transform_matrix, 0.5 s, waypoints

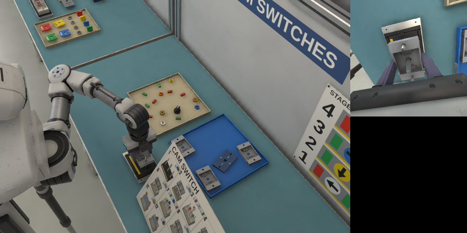R 524 52 69, -1 1 -100, 99 17 0, 56. Base. Camera 402 -658 1153, 22 60 -77, 94 -34 0
matrix: -0.168 0.986 -0.005 0.524 0.986 0.168 0.007 0.052 0.008 -0.004 -1.000 0.069; gripper: 0.056
base: 0.000 0.000 0.000

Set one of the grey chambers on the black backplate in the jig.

matrix: -0.167 0.986 -0.004 0.524 0.986 0.167 -0.002 0.052 -0.002 -0.004 -1.000 0.033; gripper: 0.051
